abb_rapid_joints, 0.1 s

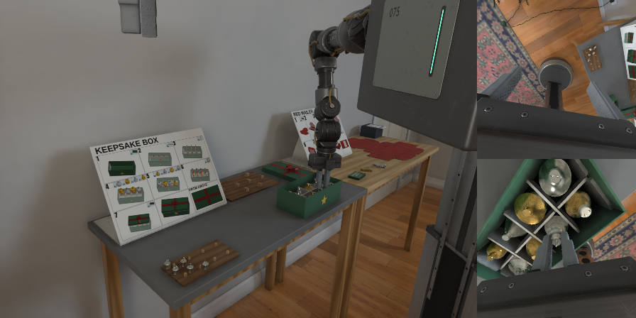R joints 31 91 -123 116 2 -26 -9, 59 -534 76, 0 0 -100, -99 -13 0, 16. L joints 130 6 -116 72 -84 43 150, 570 118 574, 1 0 -100, 0 -100 0, 110. Torso joints 878. Base. Camera 484 586 546, -9 -95 -31, -100 9 3
T_ROB_R: MoveAbsJ [30.8,90.8,-122.9,116.2,2.2,-25.7,-8.7], vmax, fine, tool0;
T_ROB_R: g_MoveTo 16.2;
T_ROB_L: MoveAbsJ [129.5,5.9,-116.0,72.4,-83.8,43.1,149.6], vmax, fine, tool0;
T_ROB_L: g_MoveTo 110.0;
Set_torso [878.1];
Set_base [0.0,0.0,0.0];

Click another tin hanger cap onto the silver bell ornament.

T_ROB_R: MoveAbsJ [30.7,90.4,-123.1,115.9,2.4,-25.7,-8.7], vmax, fine, tool0;
T_ROB_R: g_MoveTo 0.2;
